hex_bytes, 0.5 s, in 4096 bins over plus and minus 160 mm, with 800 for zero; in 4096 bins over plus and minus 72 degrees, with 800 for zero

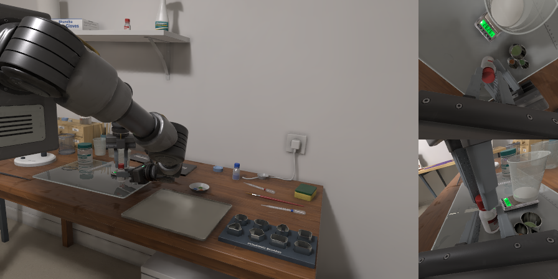R -327 408 1087, -91 21 37, 37 0 93, 30. L -334 372 1089, 0 100 0, 96 0 28, 22. Base. Camera 1209, 1 22 97, 100 -6 0

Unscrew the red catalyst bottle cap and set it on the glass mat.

7FA7FF8038068047FEC977FD7FE7F87FE7FD151D8F800800800
